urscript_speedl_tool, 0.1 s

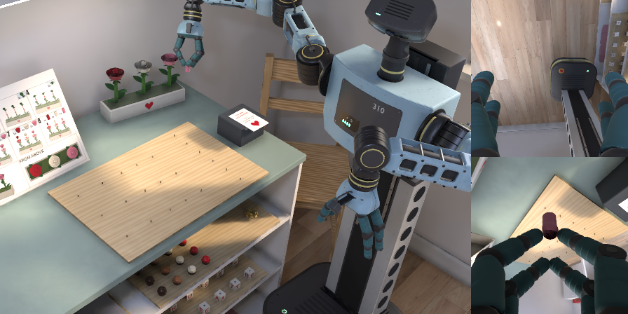R -80 990 1791, -6 86 -50, 99 -1 -14, 14, tips 19 -14 131, 19 16 132, -19 7 131, -19 -7 131. L 316 902 948, 0 100 0, -66 0 75, 112, tips 19 66 131, 19 -66 131, -19 -66 131, -19 66 131. Base. Camera 2012, 5 61 79, 100 -8 0

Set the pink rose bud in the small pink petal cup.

speedl(in_tool([0.033, -0.072, -0.053, 0.38, 0.00, 0.61]), a=5) # right
rq_move(255) # right
set_thumb([0.000, 0.000, 0.000]) # right
set_index([0.000, 0.000, 0.000]) # right
set_middle([0.000, 0.000, 0.000]) # right
set_ring([0.000, 0.000, 0.000]) # right
speedl(in_tool([0.000, 0.000, 0.000, 0.00, 0.00, 0.00]), a=5) # left
rq_move(0) # left
set_thumb([0.000, 0.000, 0.000]) # left
set_index([0.000, 0.000, 0.000]) # left
set_middle([0.000, 0.000, 0.000]) # left
set_ring([0.000, 0.000, 0.000]) # left
set_base([0.000, 0.000, 0.00])
